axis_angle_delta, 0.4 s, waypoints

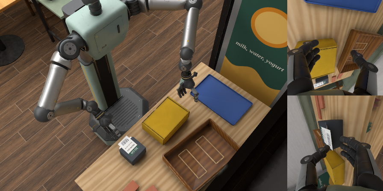R 427 -287 84, 86 4 -51, -50 -1 -86, 28, tips 0 -23 145, 23 22 147, 0 22 147, -23 22 147. L 595 171 171, 34 -13 -93, 94 2 34, 85, tips 0 52 145, 23 -51 147, 0 -50 147, -23 -50 147. Base. Camera 1070 -594 1646, -40 34 -85, 71 70 -5

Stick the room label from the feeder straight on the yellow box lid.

right position: 4.4 -0.3 -0.5; rotation: -0.04 -0.99 0.09 0.1; gripper: 2.8; thumb: 0.0 0.0 0.0; index: 0.0 0.0 0.0; middle: 0.0 0.1 0.0; ring: 0.0 0.0 0.0
left position: 0.0 0.0 0.0; gripper: 8.5; thumb: 0.0 0.0 0.0; index: 0.0 0.1 -0.1; middle: 0.0 0.0 0.0; ring: 0.0 0.0 0.0
base: 0.0 0.0 0.0
